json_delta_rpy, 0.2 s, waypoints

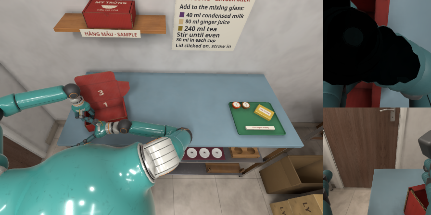R 346 103 100, 17 98 -14, 99 -17 1, 126, tips 0 -80 143, 12 80 144, -12 79 144. L 473 91 31, 0 3 -100, -5 100 3, 5, tips 0 10 143, 12 -13 147, -12 -12 146. Base. Camera -121 -193 833, 57 -16 -80, -24 -97 2

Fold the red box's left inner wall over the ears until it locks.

{"right": {"position": {"x": -0.7, "y": 0.4, "z": -1.5}, "rotation": {"roll": -0.1, "pitch": 0.4, "yaw": -0.2}, "thumb": {"thumb_x": 0.0, "thumb_y": -0.5, "thumb_z": 0.0}, "index": {"index_x": 0.0, "index_y": -1.1, "index_z": 0.3}, "middle": {"middle_x": 0.0, "middle_y": -0.8, "middle_z": -0.2}}, "left": {"position": {"x": -1.8, "y": -0.1, "z": -3.3}, "rotation": {"roll": 0.0, "pitch": 0.2, "yaw": 0.0}, "grip": 0.00, "thumb": {"thumb_x": 0.0, "thumb_y": -8.6, "thumb_z": -4.0}, "index": {"index_x": 0.0, "index_y": 6.4, "index_z": -2.4}, "middle": {"middle_x": 0.0, "middle_y": 8.7, "middle_z": -3.1}}, "base": {"forward": 0.0, "left": -0.2, "turn_left": 0.0}}
